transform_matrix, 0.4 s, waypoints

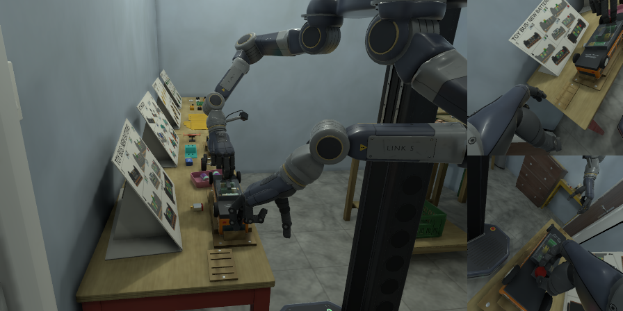R 378 -150 111, -1 0 -100, -16 99 0, 17, tips 15 30 124, 24 62 126, 6 62 126, -10 40 59, -21 40 54. L 348 256 156, 0 0 -100, -91 42 0, 90, tips 15 6 124, 24 -100 126, 7 -100 125, -10 -41 66, -22 -39 59. Base. Camera 496 844 530, -13 -93 -34, -99 13 2
right matrix: -0.987 -0.158 -0.006 0.378 -0.158 0.987 -0.004 -0.150 0.006 -0.003 -1.000 0.111; gripper: 0.017; thumb: 0.015 0.030 0.124; index: 0.024 0.062 0.126; middle: 0.006 0.062 0.126; ring: -0.010 0.040 0.059; little: -0.021 0.040 0.054
left matrix: -0.421 -0.907 -0.003 0.348 -0.907 0.421 0.003 0.256 -0.002 0.004 -1.000 0.156; gripper: 0.090; thumb: 0.015 0.006 0.124; index: 0.024 -0.100 0.126; middle: 0.007 -0.100 0.125; ring: -0.010 -0.041 0.066; little: -0.022 -0.039 0.059
base: 0.000 0.000 0.000

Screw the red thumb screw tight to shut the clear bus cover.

right matrix: -0.932 0.363 -0.006 0.378 0.363 0.932 0.001 -0.150 0.006 -0.001 -1.000 0.109; gripper: 0.001; thumb: 0.017 0.038 0.122; index: 0.023 0.059 0.125; middle: 0.006 0.056 0.124; ring: -0.010 0.041 0.059; little: -0.021 0.041 0.053
left matrix: -0.421 -0.907 -0.003 0.349 -0.907 0.421 0.003 0.256 -0.001 0.004 -1.000 0.155; index: 0.024 -0.100 0.125
base: 0.000 0.001 0.001
